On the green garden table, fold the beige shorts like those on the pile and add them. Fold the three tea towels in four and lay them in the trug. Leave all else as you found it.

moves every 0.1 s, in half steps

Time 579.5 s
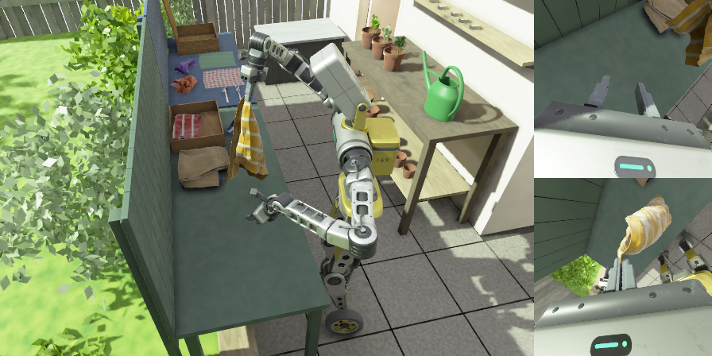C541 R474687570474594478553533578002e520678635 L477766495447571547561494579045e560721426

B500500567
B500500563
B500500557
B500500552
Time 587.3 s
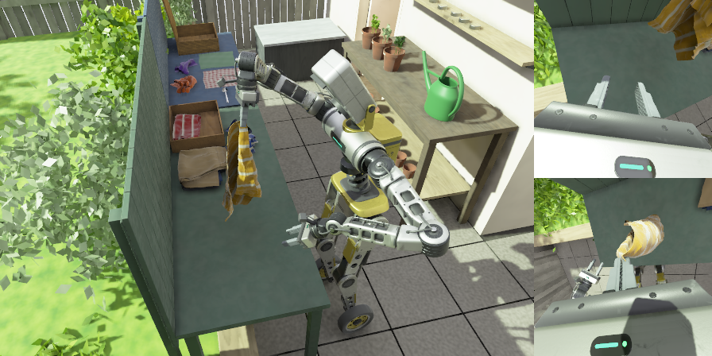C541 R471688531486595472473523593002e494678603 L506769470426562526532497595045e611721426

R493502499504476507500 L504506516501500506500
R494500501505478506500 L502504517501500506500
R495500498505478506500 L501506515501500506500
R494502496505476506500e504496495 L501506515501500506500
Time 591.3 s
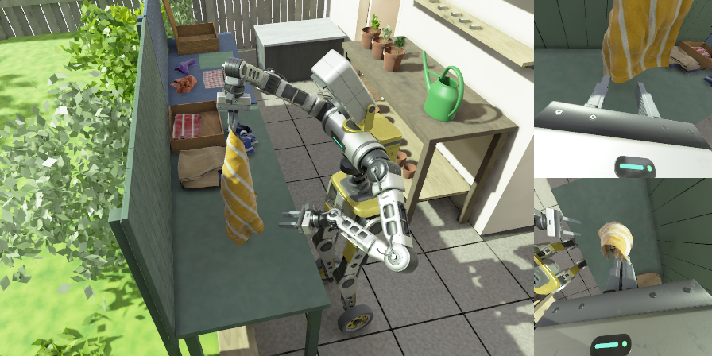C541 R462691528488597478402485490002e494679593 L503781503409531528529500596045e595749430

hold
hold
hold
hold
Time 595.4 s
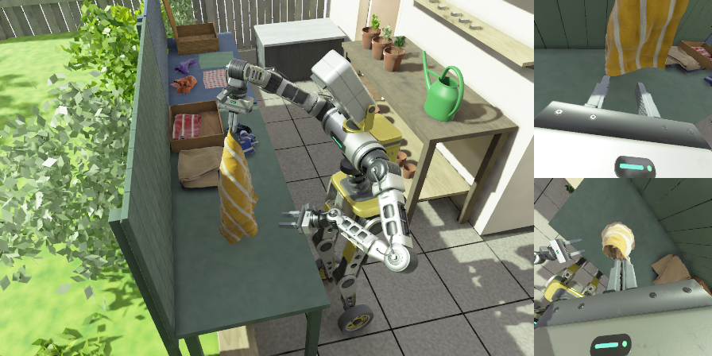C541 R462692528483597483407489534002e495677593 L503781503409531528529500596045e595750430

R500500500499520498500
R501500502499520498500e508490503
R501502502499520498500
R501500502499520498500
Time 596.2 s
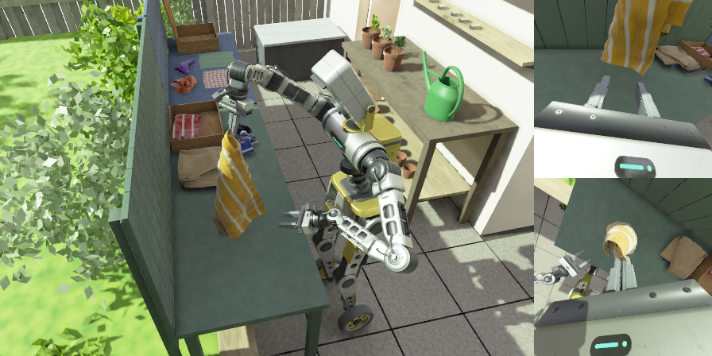C541 R462692529481597487420492560002e497675593 L503781503409531528529500596045e595750430

R501500502499520498500
R501500502499520498500
R500500500499520498500
R500502500499520498500
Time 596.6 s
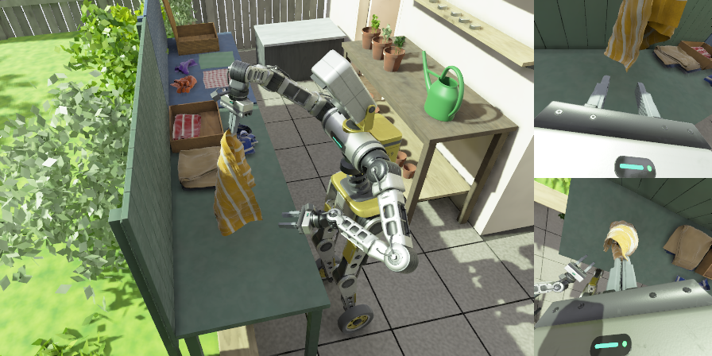C541 R462692529480597490430493571002e497675592 L503781503409531528529500596045e595750430

R503502501499520498500
R503500501501520497500
R501500502501518497500
R500502500499520498500
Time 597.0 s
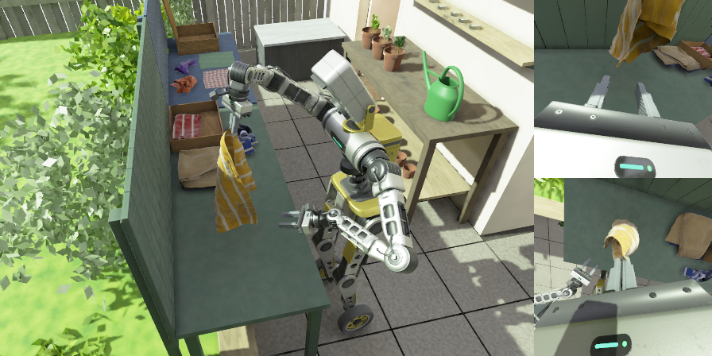C541 R462693529481598493441494581002e498675591 L503781502409531528529500596045e595750430

R501502502499520498500e506492499
R501500502499520498500
R501498502499520498500
R501502502499520498500
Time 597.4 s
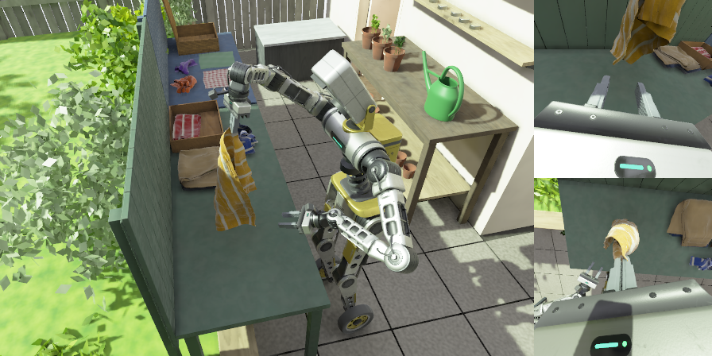C541 R462693529481598495454496589002e499673590 L503781503409531528529500596045e595749430

R500502500499520498500e505492497
R502502499499520498500
R503500501500520500500e509490495
R501500502499520498500 L500500500
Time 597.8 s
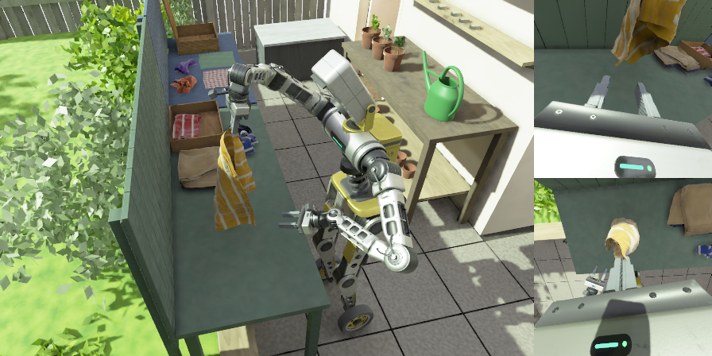C541 R463693529481598497468496595002e500672589 L503781503409531528530499596045e595749430

R501500502499520498500
R501502502499518498500
R501502502499516498500
R500500500499512498500
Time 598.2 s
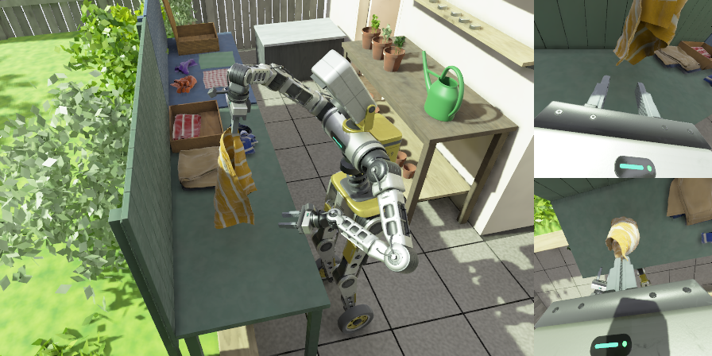C541 R463693530483598499480498598002e501672589 L503781503409531528529500596045e595749430

R500500500500506500500
hold
hold
hold
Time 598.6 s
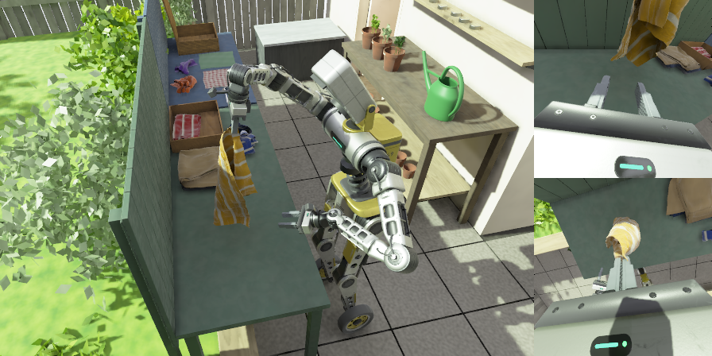C541 R463693530482598499481497598002e501672588 L503781503409531528529500596045e595749430

hold
hold
hold
hold
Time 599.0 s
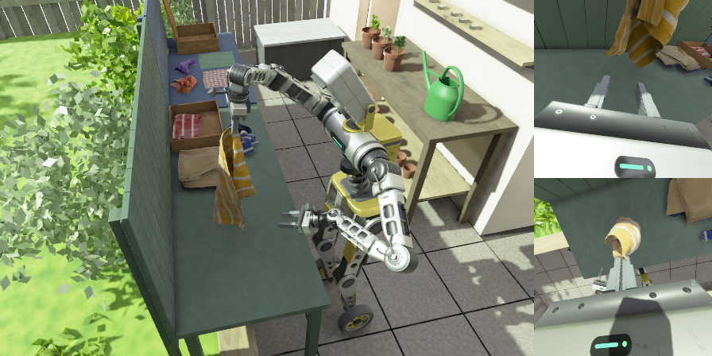C541 R463693530482598499481497598002e501672588 L503781503409531528529500596045e595749430

hold
hold
hold
L495500489496506502500
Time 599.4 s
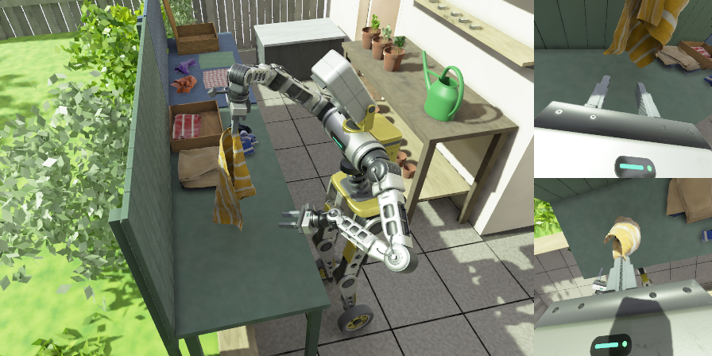C541 R463693530482598499481497598002e501672588 L503781503409531529530500595045e595749430

L487500480493512504500
L480500470488520504500
L474500466487526505500
L469500466487528505500
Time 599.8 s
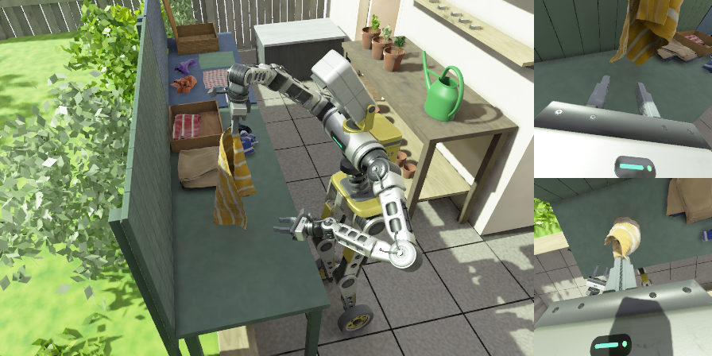C541 R463693530482598499481497598002e501672588 L498781496414531540545509589045e596743427

L467500470487528505500
L465500475487528505500
L463500481488528506500
L463500485486528507500
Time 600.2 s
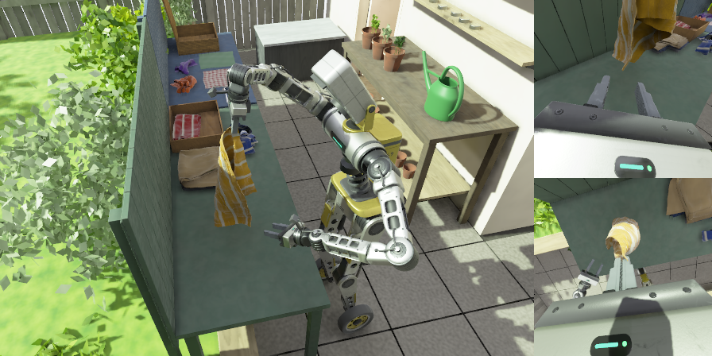C541 R463693530482598499481497598002e501672588 L490781491422532554562520576045e592738426

L461502486485528506500
L460500487487528505500
L459502490487528505500
L455504496485528506500
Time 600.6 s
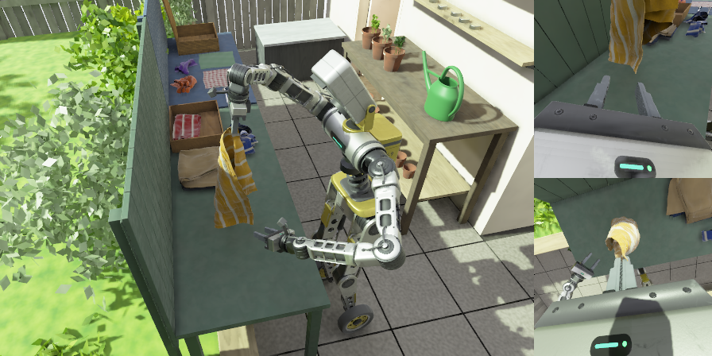C541 R463693530482598499481497598002e501672588 L482781488434535566575530559045e582736426

L450508503485528506500
L446512514487526505500
L449516524489524505500
L455520535491520505500
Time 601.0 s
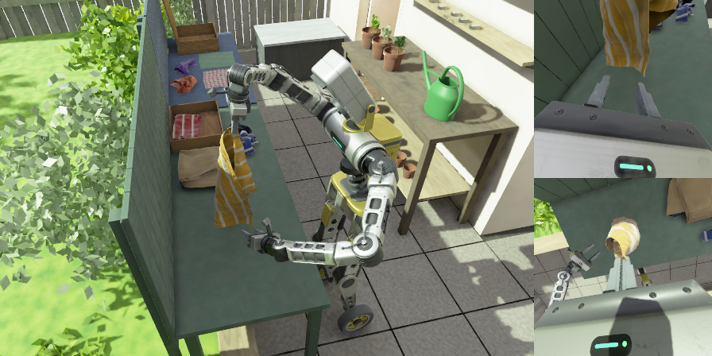C541 R463693530482598499481497598002e501672588 L471784492446539575583538540045e567738430

L460522541491514505500
L465524545495508503500
L469524545
L476522537
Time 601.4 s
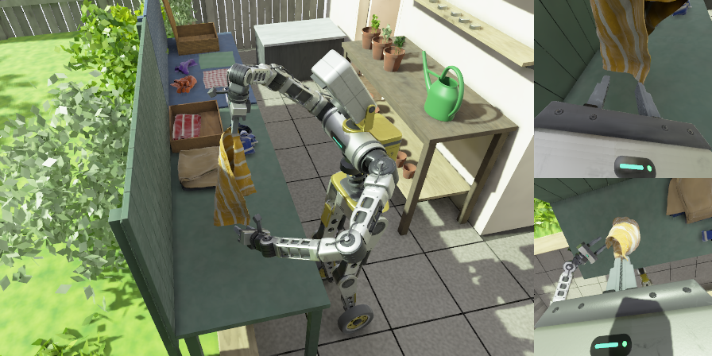C541 R463693530482598499481497598002e501672588 L463789502450540577585540534045e556741437

L482516527
L491508514
hold
L500500500
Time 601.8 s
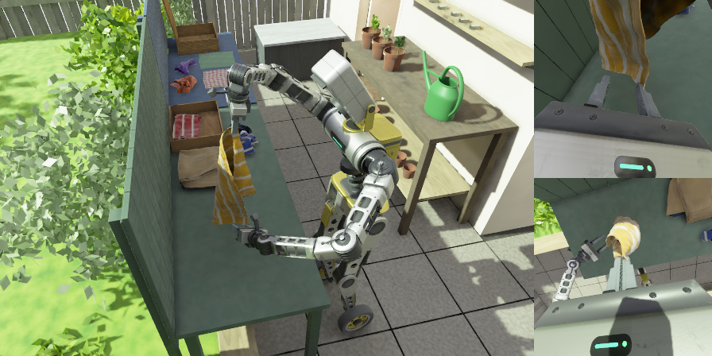C541 R463693530482598499481497598002e501672588 L461790504450541576585540535045e553743440

L500500500500500500485
hold
hold
hold
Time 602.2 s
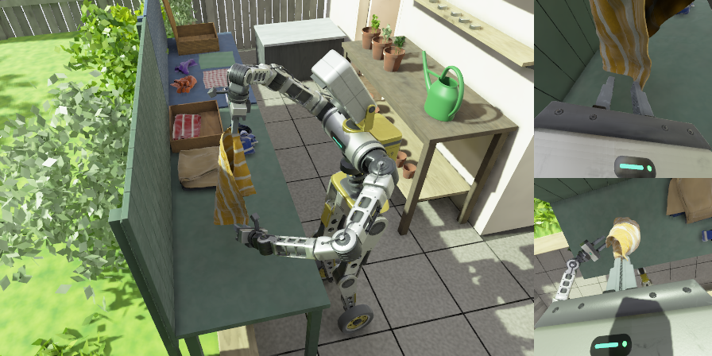C541 R463693530482598499481497598002e501672588 L461790504450541576585540535030e553743440

L501500502500500500485
hold
L500500500
L499500498500500500485
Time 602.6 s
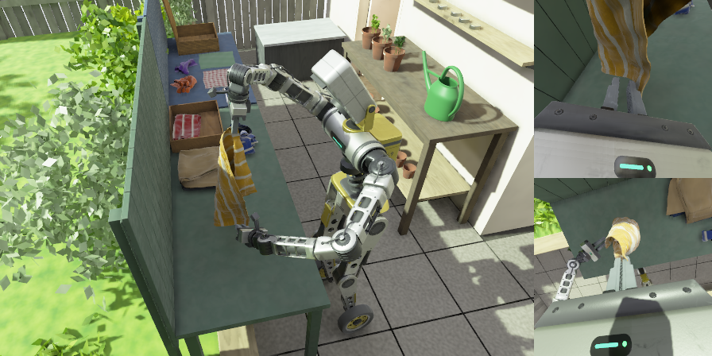C541 R463693530482598499481497598002e501672588 L461790504450541576585540535001e553743440

hold
hold
hold
hold
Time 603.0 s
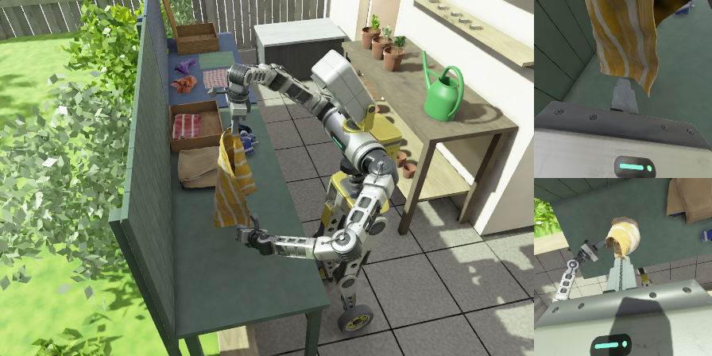C541 R463693530482598499481497598002e501672588 L461790504450541576585540535000e553743440

hold
hold
hold
hold
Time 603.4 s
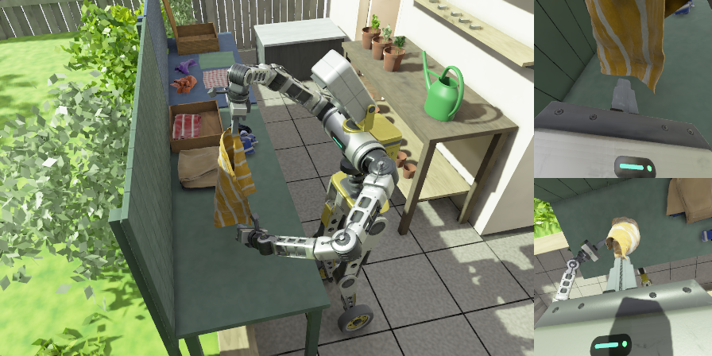C541 R463693530482598499481497598002e501672588 L461790504450541576585540535000e553743440

hold
L502498499500500500540
R500502500 L506494490500500500540
R500506500 L510490479500500500539
R500512500 L517484467
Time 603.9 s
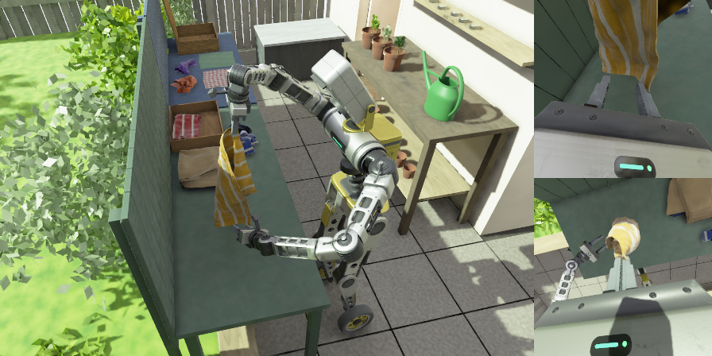C541 R463694530482598499481497598002e500672589 L463789502450541576585540535045e554742438

R500514500 L522478459
R500516500 L526476455
R502516499 L528478459500498500500
R500516500 L526486476503492496500
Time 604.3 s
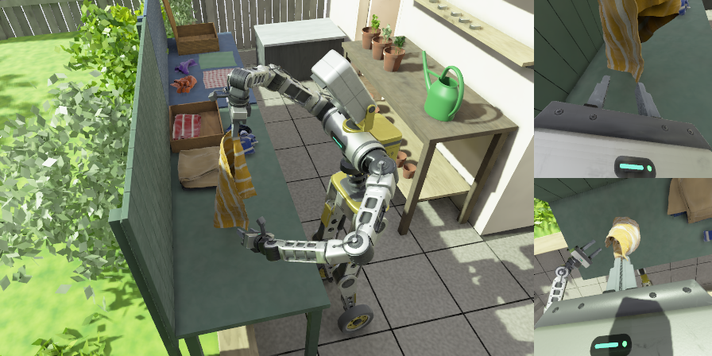C541 R463697530482598499481497598002e499673590 L468785493449541576585540535045e562739433

R500514500 L521492493508486494500
R500512500 L519496502510480493500
R500508500 L518500504512478492500
R500508500 L519500506512476492500
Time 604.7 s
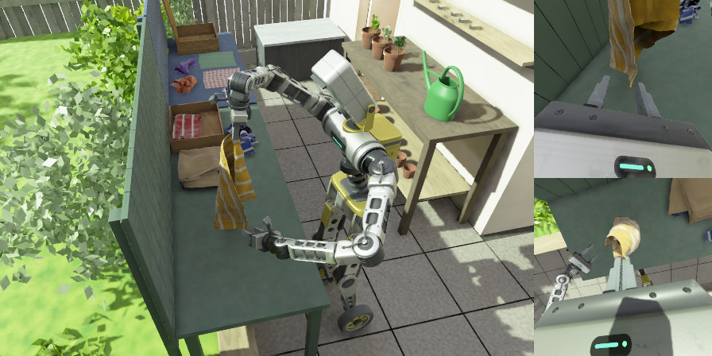C541 R463700530482598499481497598002e498674591 L472783492441539571581533549045e568737430

R500508500 L519502506512476492500
R501508502 L521502505512476492500
R500506500 L522504509512476492500
R500506500 L523502510510478493500
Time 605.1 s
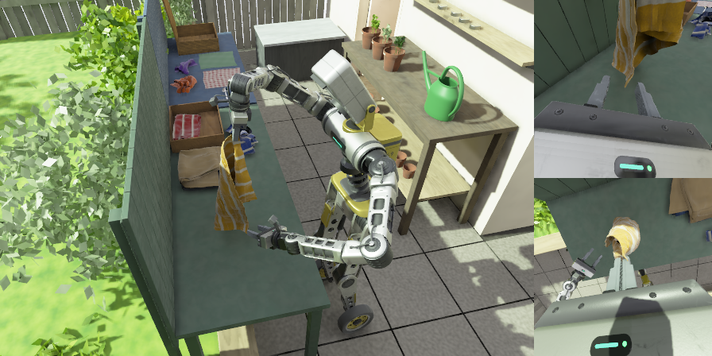C541 R463702530482598499481498598002e497675592 L477784494431537562572523566045e573736428

R500506500 L523504510510478493500
R500506500 L524506512512476492500
R500506500 L528510515512476492500
R500504500e503496501 L529510517512478492500
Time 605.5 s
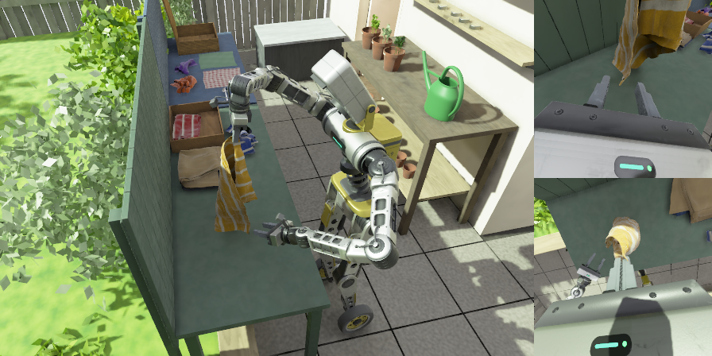C541 R463703530482598499481497598002e497675593 L482785497423537552560513579045e577737427

R498504501 L530512518512478492500
R500502500 L531514520510476493500
L529514521510476493500e504524507
L523512519509482495500e499520507
